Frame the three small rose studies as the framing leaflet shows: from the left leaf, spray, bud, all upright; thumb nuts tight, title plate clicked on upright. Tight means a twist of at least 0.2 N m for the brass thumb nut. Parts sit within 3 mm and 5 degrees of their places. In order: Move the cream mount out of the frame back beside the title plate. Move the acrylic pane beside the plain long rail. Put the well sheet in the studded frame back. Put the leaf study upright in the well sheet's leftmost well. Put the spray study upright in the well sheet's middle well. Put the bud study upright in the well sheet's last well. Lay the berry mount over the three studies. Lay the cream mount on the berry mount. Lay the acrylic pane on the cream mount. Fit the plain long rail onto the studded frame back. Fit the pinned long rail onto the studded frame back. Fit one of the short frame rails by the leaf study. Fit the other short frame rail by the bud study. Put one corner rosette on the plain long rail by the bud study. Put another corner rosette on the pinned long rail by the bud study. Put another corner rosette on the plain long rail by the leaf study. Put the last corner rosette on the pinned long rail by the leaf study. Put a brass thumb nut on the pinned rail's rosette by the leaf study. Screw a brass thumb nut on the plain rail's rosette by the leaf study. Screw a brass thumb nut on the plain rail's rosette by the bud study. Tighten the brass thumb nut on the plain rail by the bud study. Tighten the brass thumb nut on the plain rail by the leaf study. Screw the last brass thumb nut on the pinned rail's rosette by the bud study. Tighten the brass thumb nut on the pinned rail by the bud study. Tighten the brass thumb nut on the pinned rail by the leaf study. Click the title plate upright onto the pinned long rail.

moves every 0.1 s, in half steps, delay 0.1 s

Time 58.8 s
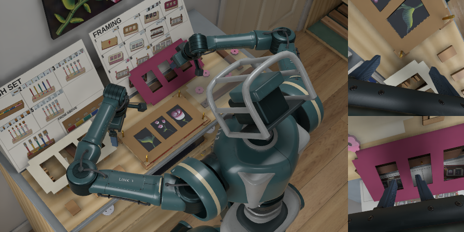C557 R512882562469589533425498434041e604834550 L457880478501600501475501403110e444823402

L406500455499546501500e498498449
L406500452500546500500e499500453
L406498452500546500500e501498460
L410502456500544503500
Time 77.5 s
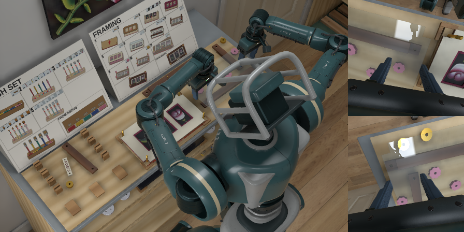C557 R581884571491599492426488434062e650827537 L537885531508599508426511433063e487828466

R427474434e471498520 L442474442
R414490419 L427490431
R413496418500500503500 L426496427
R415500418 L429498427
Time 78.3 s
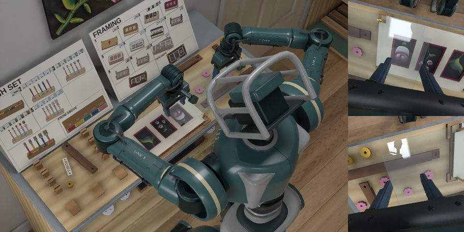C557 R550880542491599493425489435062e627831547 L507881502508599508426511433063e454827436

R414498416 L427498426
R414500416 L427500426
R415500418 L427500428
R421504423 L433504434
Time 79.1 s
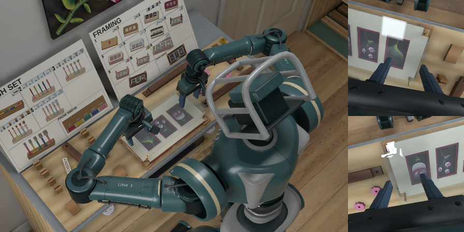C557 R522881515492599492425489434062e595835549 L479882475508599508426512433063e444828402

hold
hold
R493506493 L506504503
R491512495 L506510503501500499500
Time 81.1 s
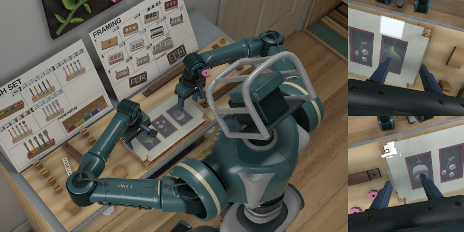C557 R522886515495599491425490434062e594837548 L479889475512599506427513433063e444831402

R494502492 L506502503
R491502495 L504502504
R490500496 L503502506
R491502495 L505504507
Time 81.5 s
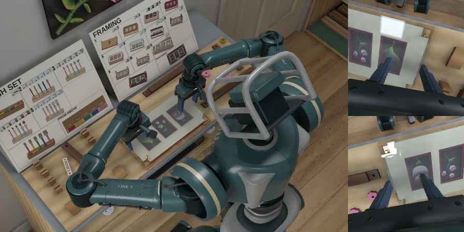C557 R522887515495599491425490434062e594838548 L479889475512599506427513433063e444831402

R493504493
R494504495497498506500 L507500504503500500500
R495504493499498510500 L507496504504500504500
hold
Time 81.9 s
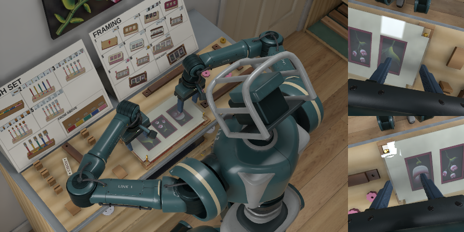C557 R522888515494599491426490434062e595838548 L479890475511599507427512433063e444831402

hold
R494498495497500503500
hold
R495500493 L509500505501502499500
R495508493 L509508505e500498506
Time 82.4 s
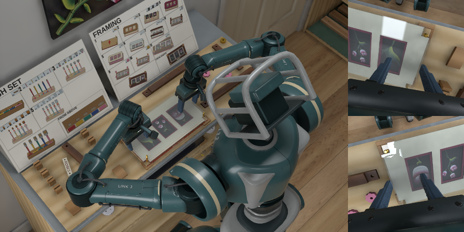C557 R522888515492599492426488434062e595838548 L479889475509599507427511433063e444831402

R497516494 L507516507
R496514496 L507514507
R494510495 L506510505
hold
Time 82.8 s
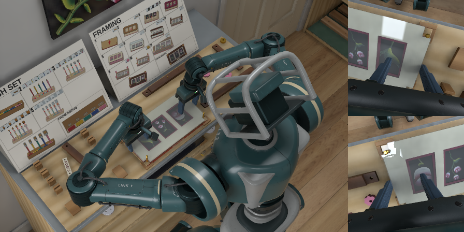C557 R522891515492599492426488434062e596840548 L479892475509599507426511433063e444831403

hold
hold
hold
R497500497499500501507 L501502501501500499507
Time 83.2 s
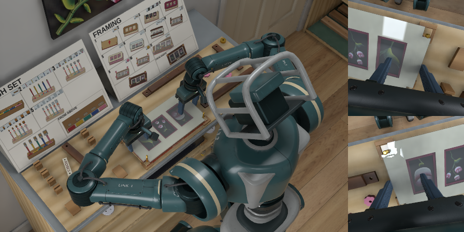C557 R522892515492599492425489434062e596840548 L479892475509599507426511433063e444831403

R501498501500500500500 L499500499500500500500
L496500496
R504496504500502500471 L494494497500500500470
R515478511500516500500 L483474495
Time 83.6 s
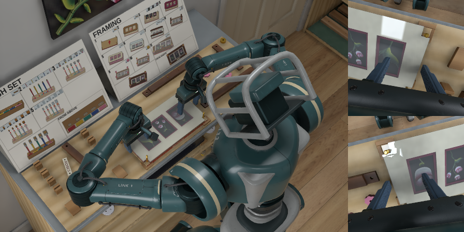C557 R523891516492599492425489435067e596840548 L478892475508599506426510433067e444831403

R532460524501534499500 L463456490499498501500
R554468541503558497500 L434464483497494503500
R572488555501578496500 L413486477497494503500
R582500561500586494500 L401498475496494504500
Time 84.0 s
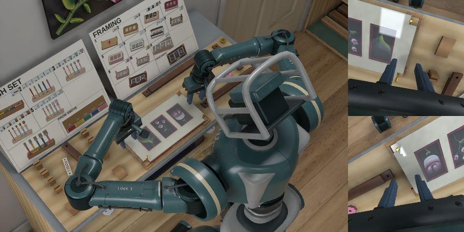C557 R534885524492600497405491469040e609836549 L465885472506600505428508431040e444828396

R584502563501588493500 L401500475496494504500
R582500561501588493500e584480487 L401500475496494504500
R584500560498588493500 L400500474496494504500
R584500560497588494500 L400500474496494504500
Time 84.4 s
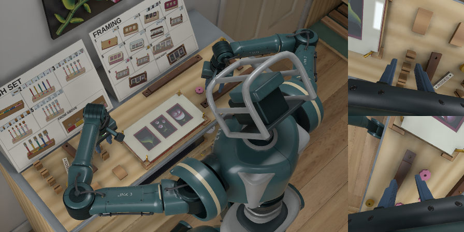C557 R552885537496600500406496534040e628833547 L444885466503600502431504427040e444827390

R579504559497584494500 L405504476496494504500
R562520545497566494500 L428522484497496506500
R540534528498542496500 L454540488499498504500
R518528513500520497500 L478532494e500502500
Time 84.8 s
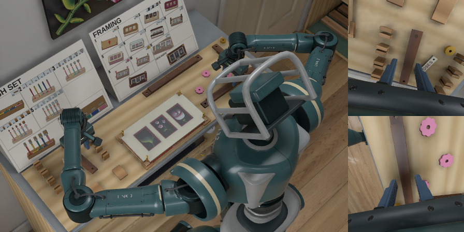C557 R565889547499600499433500574040e640831542 L428890462501600501433501425040e444828389

R506510505 L493512499
hold
hold
R501518499 L501518501
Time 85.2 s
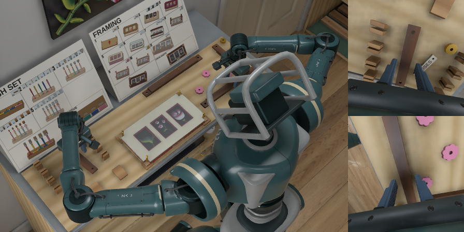C557 R566890547500600500435500576040e640832542 L427891462500600500433501425040e444828389

R501536499 L501536501
R501534499 L500534500
R500518500 L500520500
R500506500 L500508500
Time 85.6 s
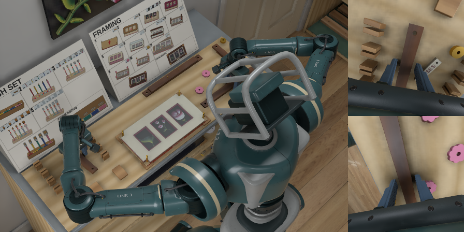C557 R566896547500600500435500576040e640833542 L427897462500600501433501425040e444830389

hold
hold
R500500500501500501473 L500500500500500500473
hold
hold
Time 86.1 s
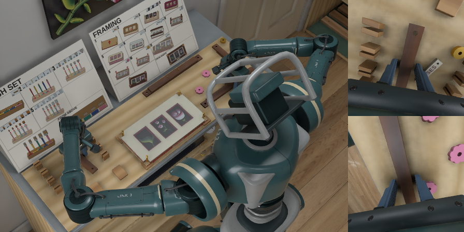C557 R566897547499600500435499576036e641833542 L427898462500600501433501425033e444830389

hold
hold
hold
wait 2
R500466500
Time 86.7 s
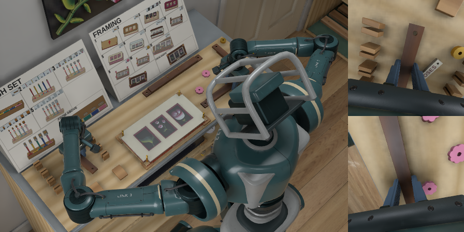C557 R566897547499600500435499576025e641833542 L427898462500600501433501425025e444830389

R499430499
R488416495
R474426487e477482514
R448450474e445492525
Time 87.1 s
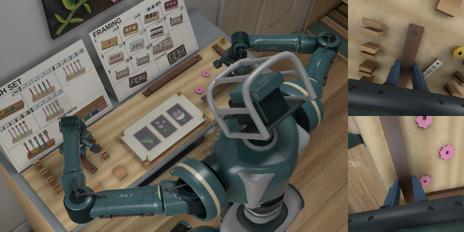C557 R565883546499600500435499576025e639830543 L427898462500600501433501425025e444830389

R425474461
R411492455
R410498453
R410500453
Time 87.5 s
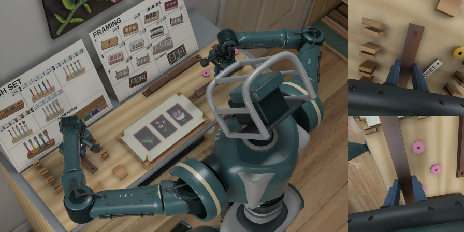C557 R548878538499600500435500576025e619832549 L427898462500600501433501425025e444830389

R410500453501498501500
R410502453
R410502453
R410500456
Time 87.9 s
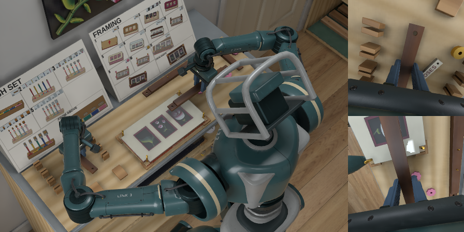C557 R529878528500600500434500575025e597834549 L427898462500600501433501425025e444830389

R410500456
R410500453
R411502452501498501500
R411502455
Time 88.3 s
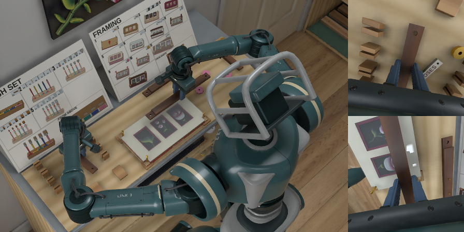C557 R509878518500600500434500575025e576834544 L427898462500600501433500425025e444830389

R414504457
R426510462
R442516469
R467512483
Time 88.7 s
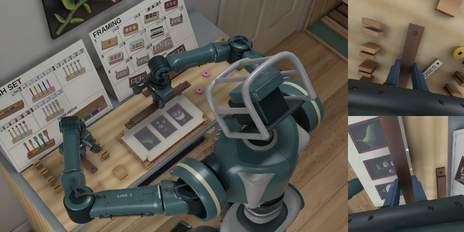C557 R492880509500600501434499575025e560834535 L427898462500600501433501425025e444830389

R488506495
hold
hold
R500504500
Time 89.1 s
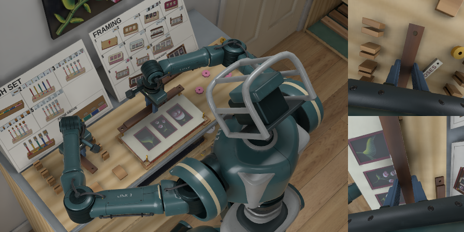C557 R489882508499600501434499575025e559834534 L427898462500600501433501425025e444830389

R500508500497500500500
R501512499
R500510500
R500506500
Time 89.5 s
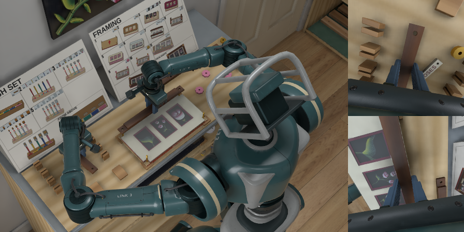C557 R490883508499600499434500575025e560836534 L427898462500600501433501425025e444830389

hold
hold
hold
R500504500
R499510499
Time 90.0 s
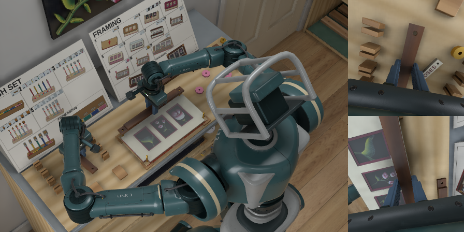C557 R490884508499600499434500575025e560836534 L427898462500600501433501425025e444830389

R499514499
R500512500
R500508500
hold
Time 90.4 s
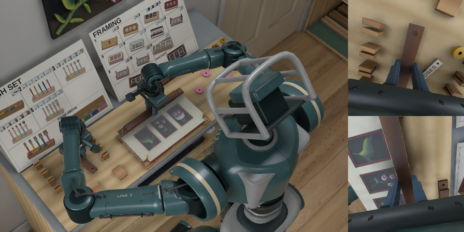C557 R489887508499600499434500575025e560837534 L427898462500600501433501425025e444830389

hold
hold
R500508500
R500516500
R500516500
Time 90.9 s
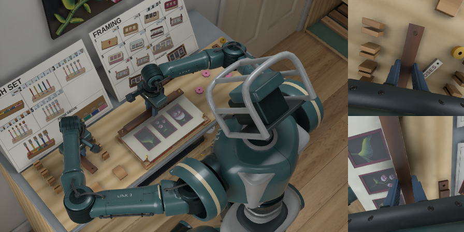C557 R489888508499600499434500575025e560838534 L427898462500600501433501425025e444830389

R500510500
hold
hold
hold
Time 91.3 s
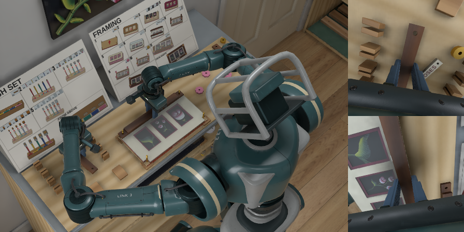C557 R489890508499600499434500575025e560839534 L427898462500600501433501425025e444830389

R500500500500500500510
hold
hold
hold
hold
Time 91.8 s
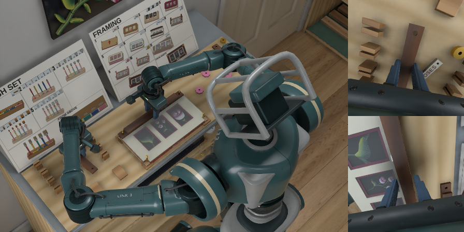C557 R489890508499600499434500575035e560839534 L427898462500600501433501425025e444830389

hold
R505486510500500500505
R511460526
R521454551
R531474579
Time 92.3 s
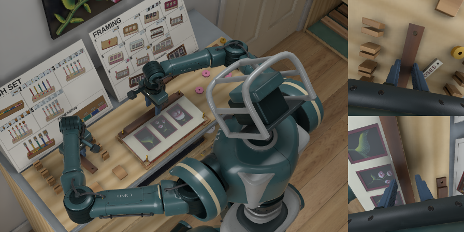C557 R492884513499600500434499575040e563835537 L427898462500600501433501425025e444830389

R539494597
R539500603499500499500
R539500603
R539500603
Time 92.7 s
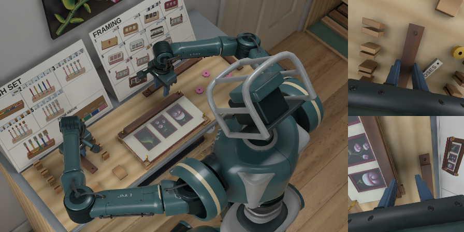C557 R500883535499600499434500575040e575834543 L427898462500600501433501425025e444830389

R540500604
R540500601
R532516583
R519544550
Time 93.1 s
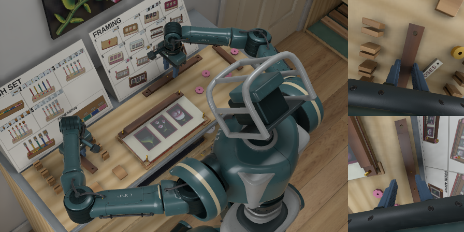C557 R508884556499600499434500575040e583833547 L427898462500600501433501425025e444830389

R510550522
R502526507
hold
hold
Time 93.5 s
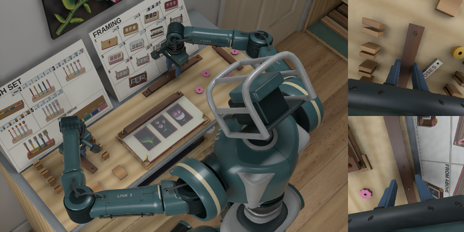C557 R509890558499600499434500575040e584836546 L427898462500600501433501425025e444830389

hold
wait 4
R500518500
R500536500
R501536501
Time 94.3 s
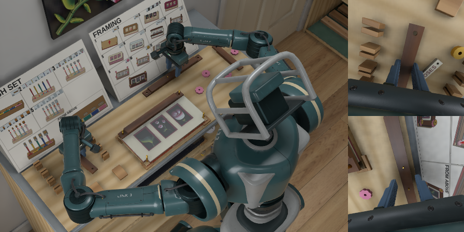C557 R509893558499600499434500575040e583837546 L427898462500600501433501425025e444830389

R501522501
R500510500
hold
hold
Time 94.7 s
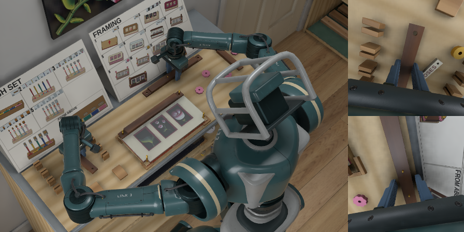C557 R509897558499600499434500575040e583839546 L427898462500600501433501425025e444830389

R500500500500500500473
hold
hold
hold
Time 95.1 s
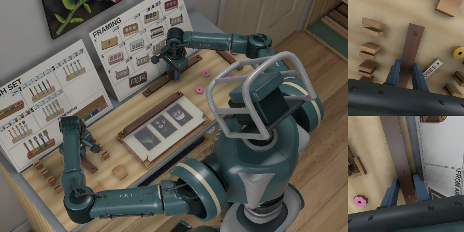C557 R509897559499600499434500575026e583839546 L427898462500600501433501425025e444830389

hold
hold
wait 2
R501464501
R500428500
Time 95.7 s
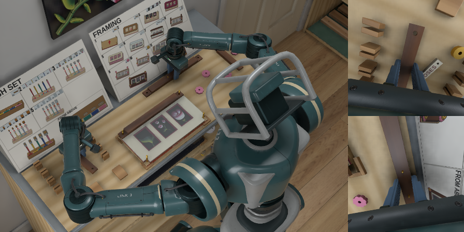C557 R509895559499600499434500575025e584837546 L427898462500600501433501425025e444830389

R499414489
R501426469
R503450440
R503474413
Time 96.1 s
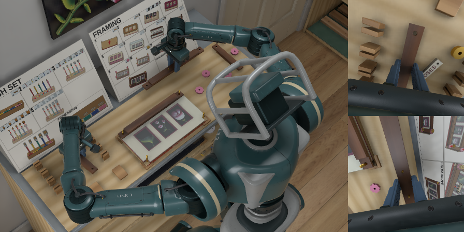C557 R510879552499600499434500575025e585831547 L427898462500600501433501425025e444830389

R504492401
R504500398
R504502398
R504502398
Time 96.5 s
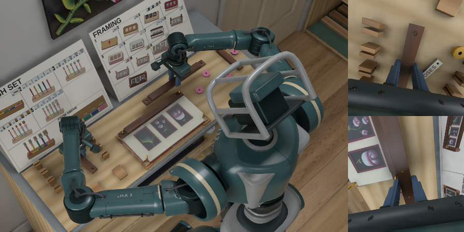C557 R510878530499600499434500575025e583833547 L427898462500600501433501425025e444830389

R503502395
R503502395
R504500398
R505502399
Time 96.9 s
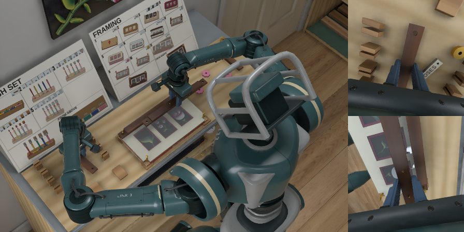C557 R511878508499600499434500575025e576834544 L427898462500600501433501425025e444830389

R504504401
R502506402
R502510415
R502516432
